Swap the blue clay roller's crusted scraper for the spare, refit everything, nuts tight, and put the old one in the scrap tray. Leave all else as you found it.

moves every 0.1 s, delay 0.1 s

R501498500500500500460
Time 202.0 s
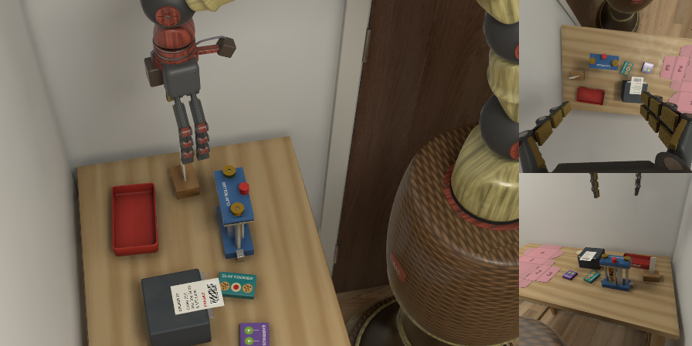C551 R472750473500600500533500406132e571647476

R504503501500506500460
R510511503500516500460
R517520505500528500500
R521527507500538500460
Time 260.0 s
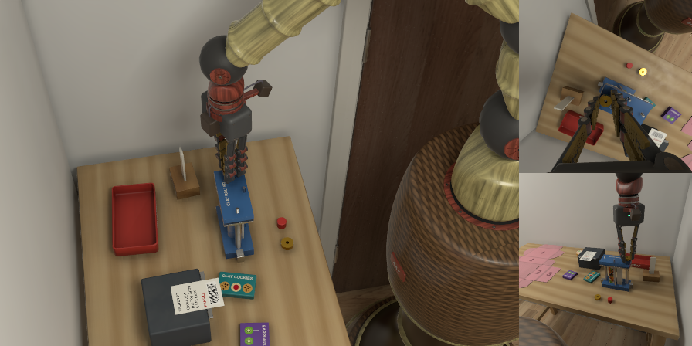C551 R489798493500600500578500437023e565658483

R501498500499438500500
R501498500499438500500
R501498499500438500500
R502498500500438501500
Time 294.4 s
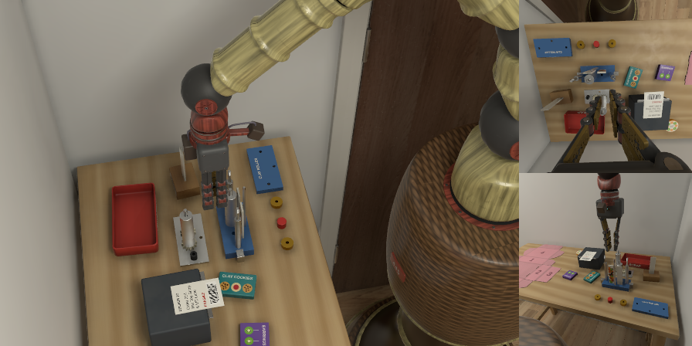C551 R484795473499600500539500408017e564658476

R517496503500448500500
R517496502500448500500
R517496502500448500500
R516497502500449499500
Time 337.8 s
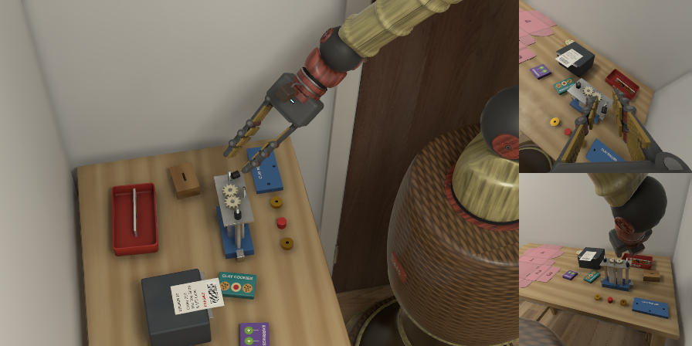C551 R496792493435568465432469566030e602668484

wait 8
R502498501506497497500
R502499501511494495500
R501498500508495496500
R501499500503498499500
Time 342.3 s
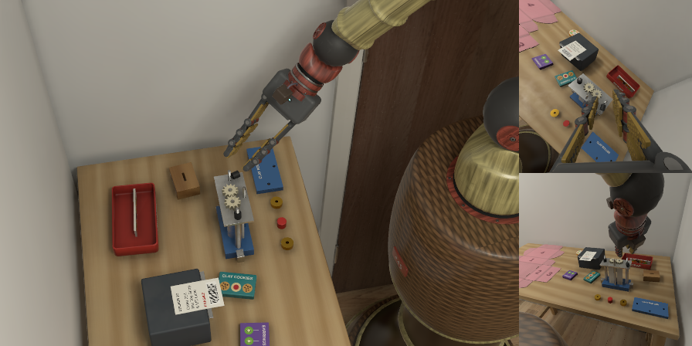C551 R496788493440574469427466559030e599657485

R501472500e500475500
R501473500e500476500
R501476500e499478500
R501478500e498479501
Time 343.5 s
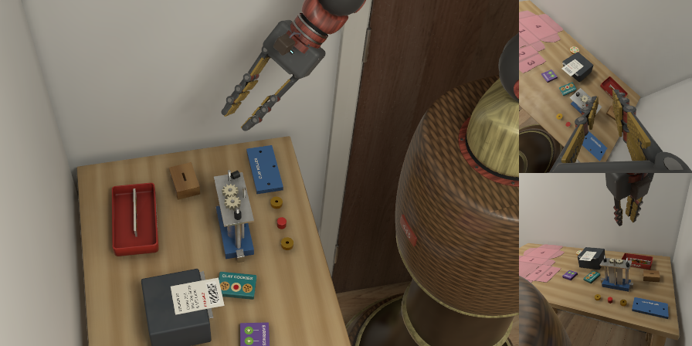C551 R496760493440574469427466559030e599630485

hold
hold
hold
hold
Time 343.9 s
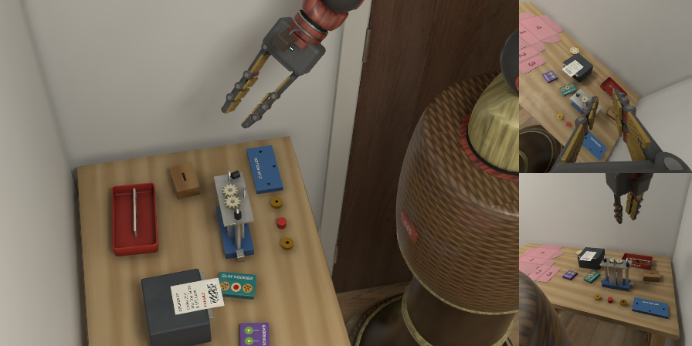C551 R496760493440574469427466559030e598629485

R502512501499501501500
R502527501498501501500
R502542502497502501500
R502549503497503502500
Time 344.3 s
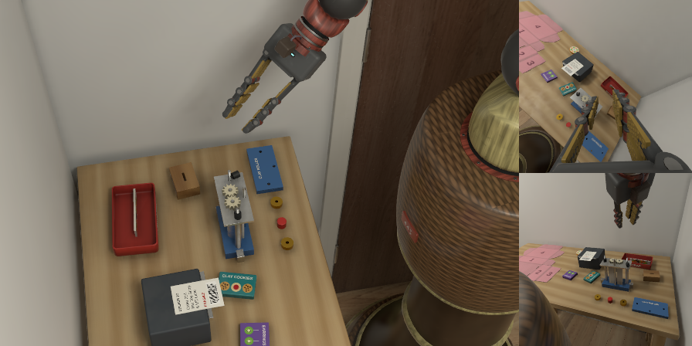C551 R496767493440573468427466560030e593636488

R504551504495504503500
R505545505493504504500
R505531505490506505500
R504519505487509506500
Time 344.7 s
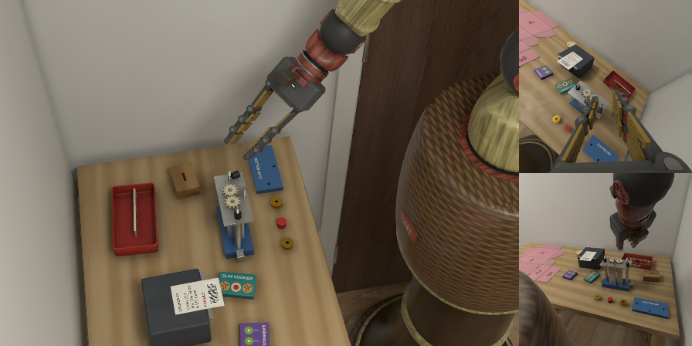C551 R497787495435567464432469566030e586651495

R503512505485510507500
R504511504484509507500
R503510505484508507500
R503510505483507507500
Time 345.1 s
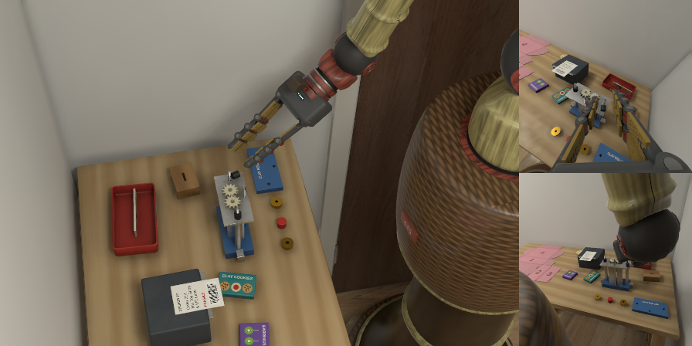C551 R498793497425552460443480580030e580662503

R503509505483506506500
R504509505484505506500
R504508503487504505500
R503509501491503503500
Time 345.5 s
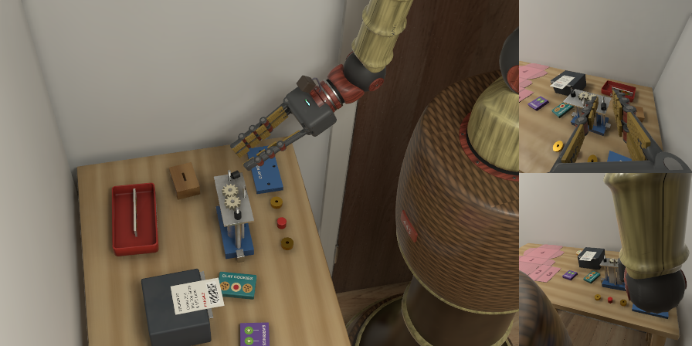C551 R498798499418536455451496587030e574674514

R502510500
R502511500
R502506500500500500500
Re466498530
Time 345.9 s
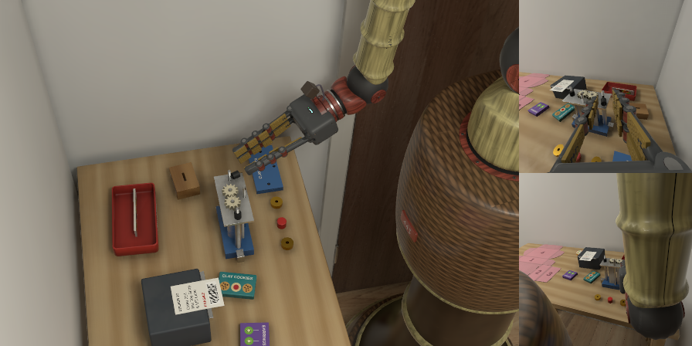C551 R499803499417532455452500588030e572679517

R501498499
R501498499e468495529
hold
hold
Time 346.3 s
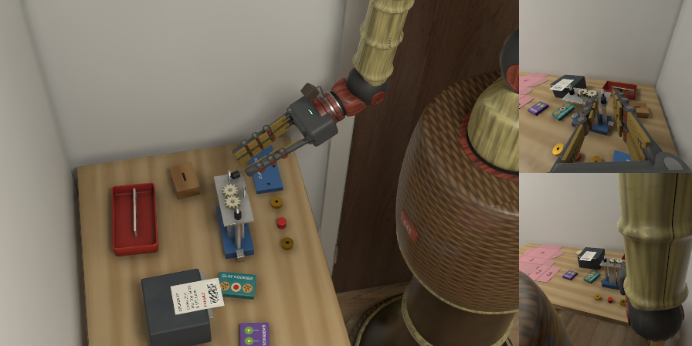C551 R499803499417532455452500588030e572679516

Re467496529
Re467496529
Re467496529
Re467496529
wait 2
R499500499500498501500e493502505
R496502498500497501500e488504508
R493503497e487504506
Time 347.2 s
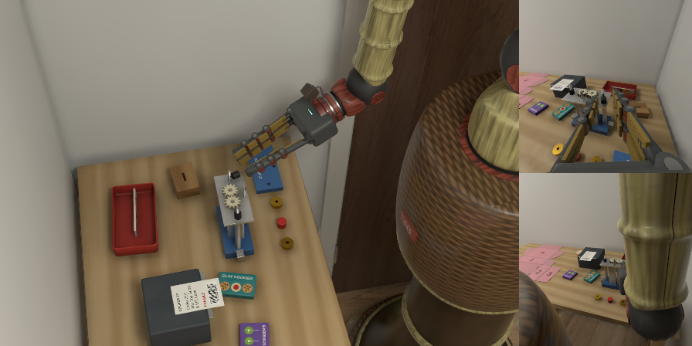C551 R498803499417531454451500587030e570680518

R493502496500499500500
R495500495
R497500496
hold
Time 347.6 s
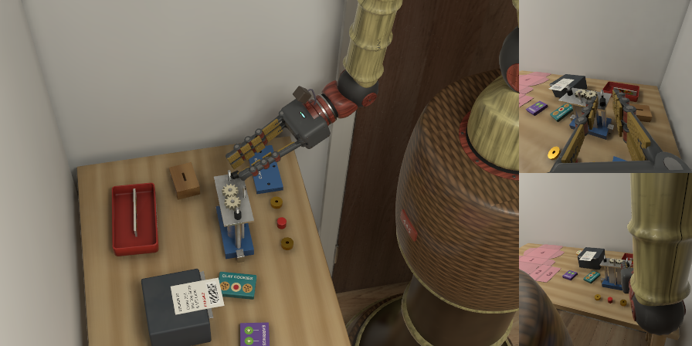C551 R495805498418531452450500586030e567681518

R500499499
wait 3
R502498499500500500478
hold
hold
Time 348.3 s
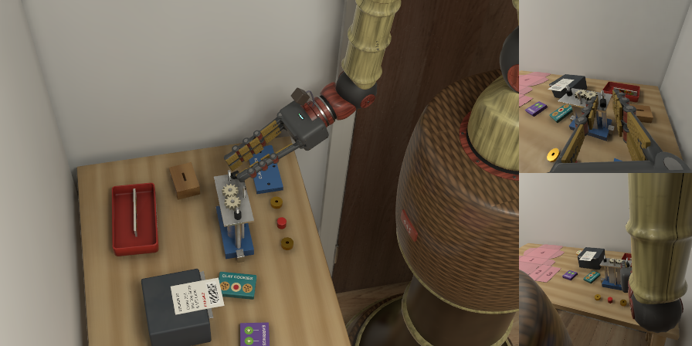C551 R495805497418531452450500586030e567681518

hold
hold
hold
hold
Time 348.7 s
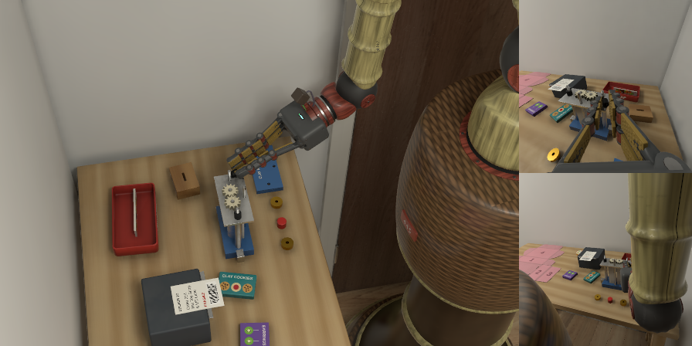C551 R495805497418531452450500586013e567681518

hold
R501498500500500500495
R501498500500500500504
hold
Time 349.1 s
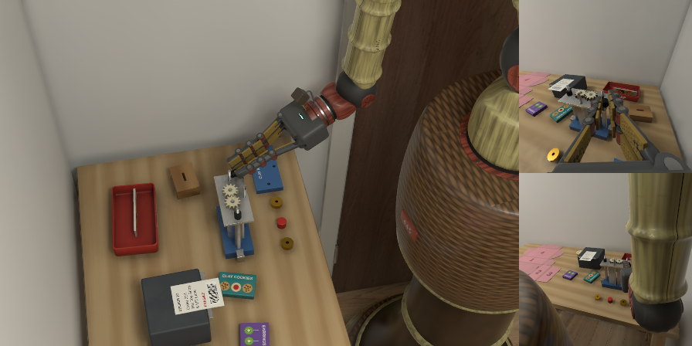C551 R495805498418531452450500586012e567681518

hold
hold
hold
hold
R502490499
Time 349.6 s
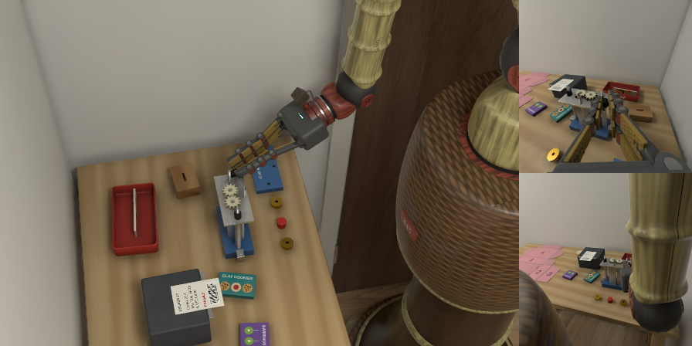C551 R495805498418531452450500586012e567681518

R502481500501499498500
R500475500504497493500
R498474499506495488500
R497478497508494485500
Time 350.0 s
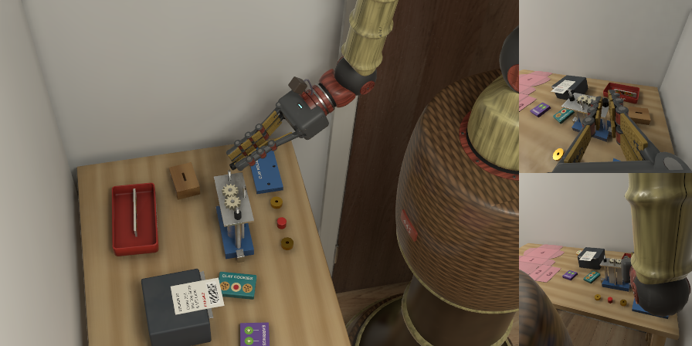C551 R494796498423541452447501585012e570668514

R496483497510494484500
R496489496510493484500
R497492497510493484500
R498495497510492484500
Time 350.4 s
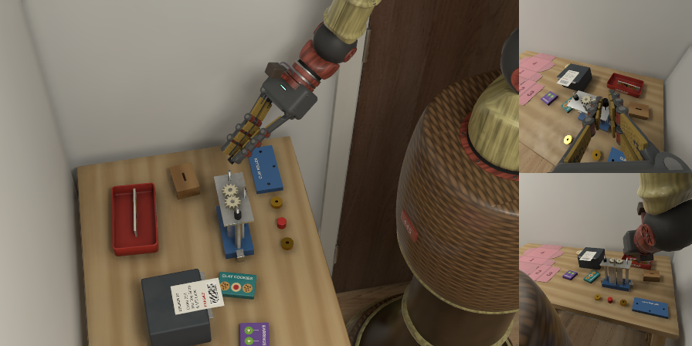C551 R493792496439564453440502580012e570652507

R498495497510492484500
R497495496509492484500
R497496496509492485500
R498497496509492484500
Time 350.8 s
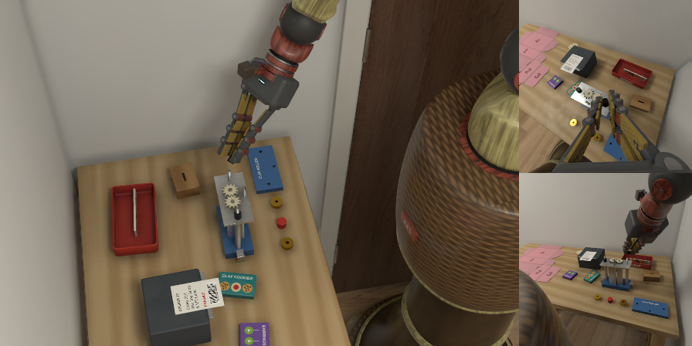C551 R491790495461582457432506573012e563642503

R498498495509492484500
R498498495511493486500
R499499496514494489500
R500499496516495490500
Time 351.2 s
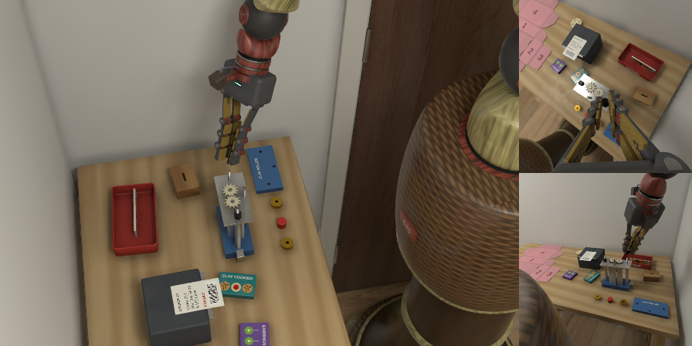C551 R489790494482593469427508568012e554637498

R500500496517495491500
R499501496517495491500
R499501495517495490500
R499502495517495489500
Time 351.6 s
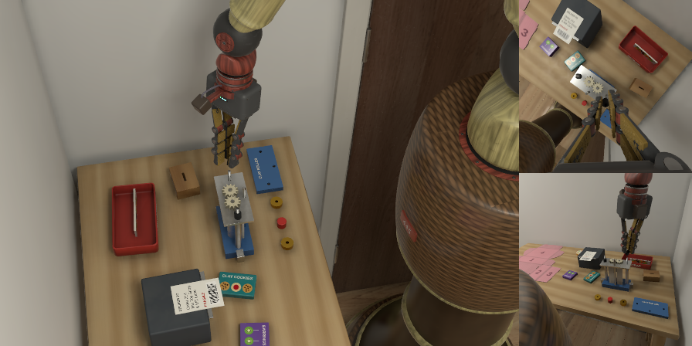C551 R489791492496600492423502563012e547634489

R499502496517495489500
R500501497516495489500
R501500497516495490500
R501500498514496491500
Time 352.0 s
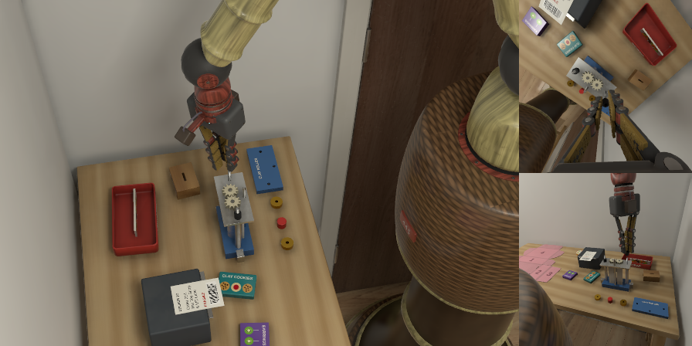C551 R487792491511598515418500558012e540638479

R501501498511497493500
R501503499506499496500
R502505499503499498500
hold
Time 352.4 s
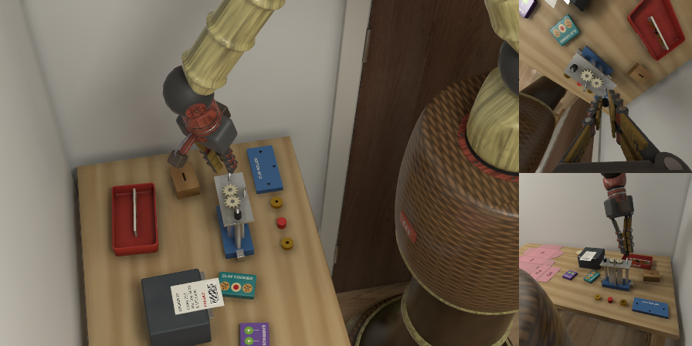C551 R487794490517595526417500556012e536642474

hold
hold
hold
hold
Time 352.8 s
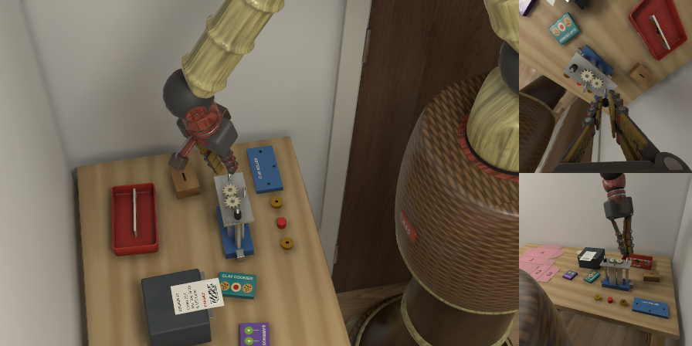C551 R487794490517595526417500555012e536642474

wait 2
R501499499
R500500499
R500501500
R500502500
R501503500
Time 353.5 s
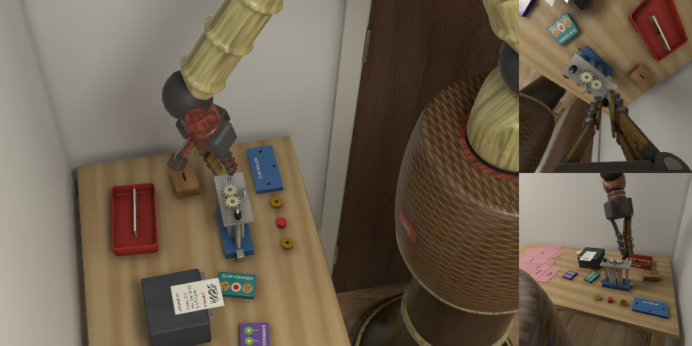C551 R487795490518595526417500555012e535643474

R501504500
R501504500
R501503500
R502503500
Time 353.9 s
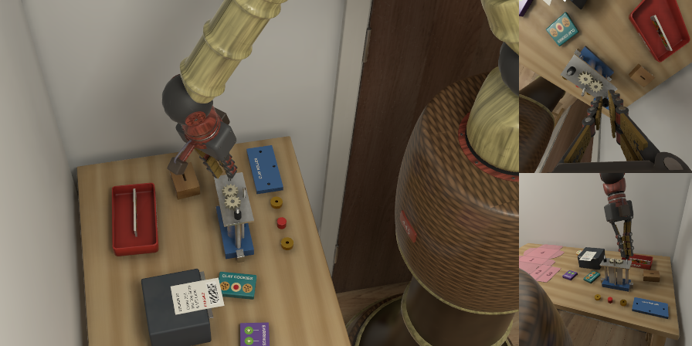C551 R487797490517595526417500555012e534645474

R502503500
R502504500
R502504500
R502504500
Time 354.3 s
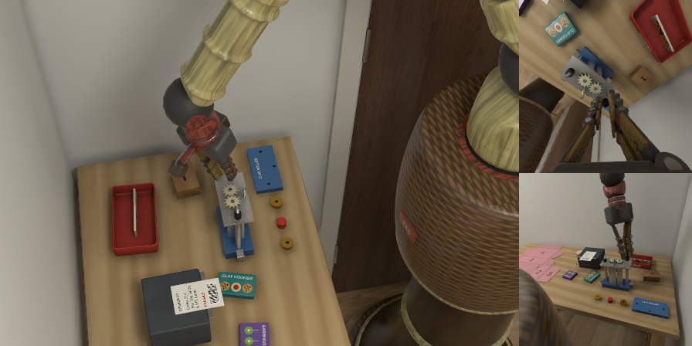C551 R487799490517595526417500555012e533646474

R502504500
R501498500
R501498500
hold
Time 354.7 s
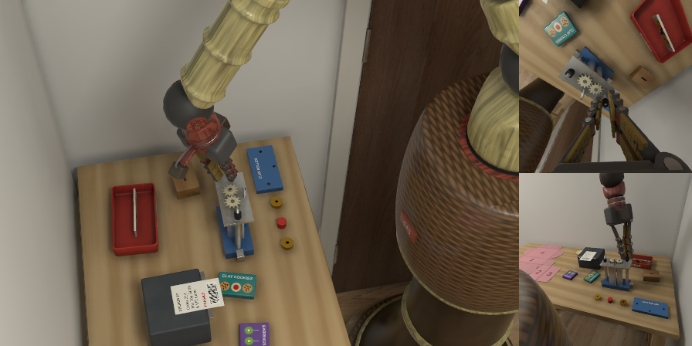C551 R487799490517595526417500555012e533646474

hold
hold
hold
hold
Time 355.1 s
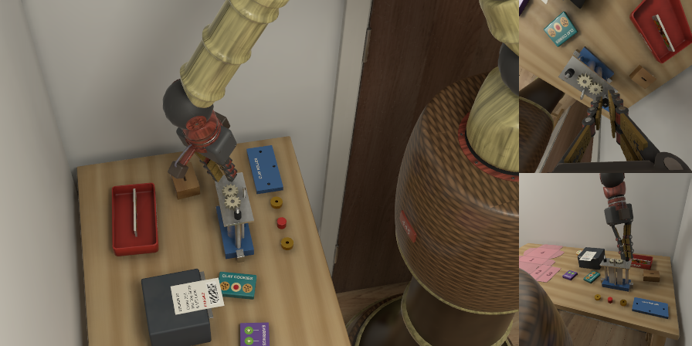C551 R487799490517595526417500555012e533646474

hold
R502499500
R502500500
R502501500
R502503499
R501498500
hold
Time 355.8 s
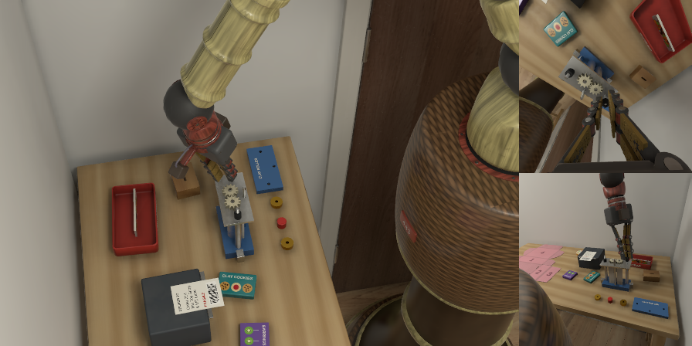C551 R487799490517595527417500555012e533647474

hold
R502499500
hold
hold
R502498500500500500511
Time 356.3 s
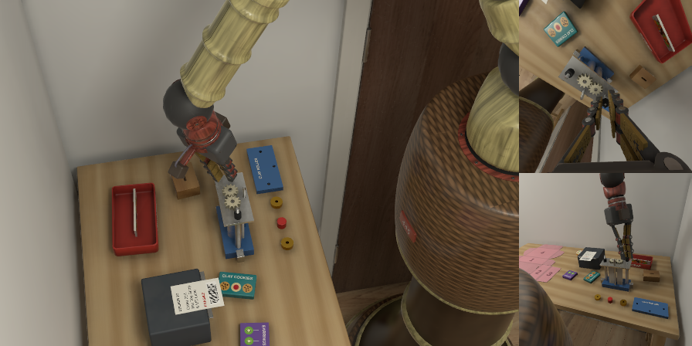C551 R487799490517595526417500555012e533646474

hold
hold
hold
hold
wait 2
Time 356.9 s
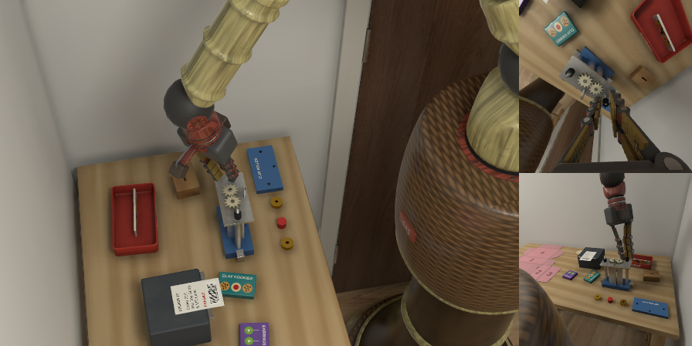C551 R487799490517595526417500555023e533646474

hold
hold
hold
R501488500
R502479500499499500540
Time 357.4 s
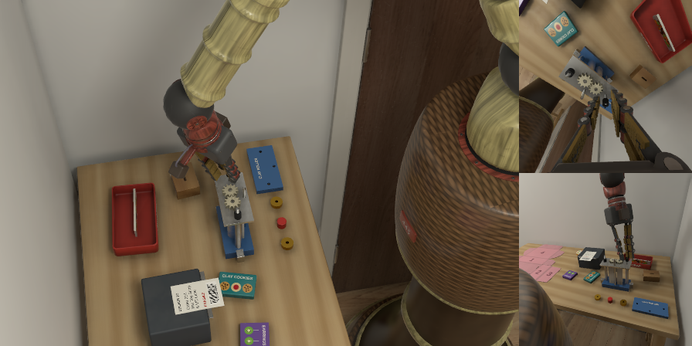C551 R487798490518595526417500555023e534645474

R502481501497494500540
R503491501494489500540
R504496501492485500540
R503496502491483501540
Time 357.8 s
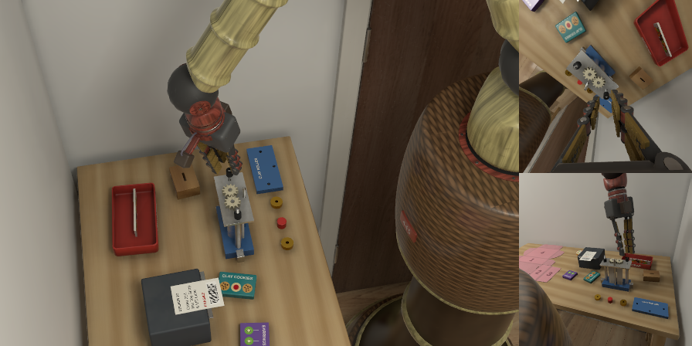C551 R488793490514597521410504543030e538640477

R504496502492482501540
R504496503492482501535
R504496502492482501500
R504496502492483502500
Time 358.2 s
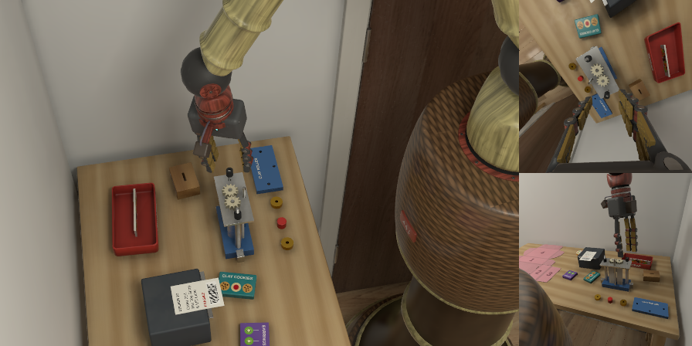C551 R489793491508599513402506517065e541637480

R504496502493482503500
R504496502493482503500
R504497502494484503500
R503497502494486503500
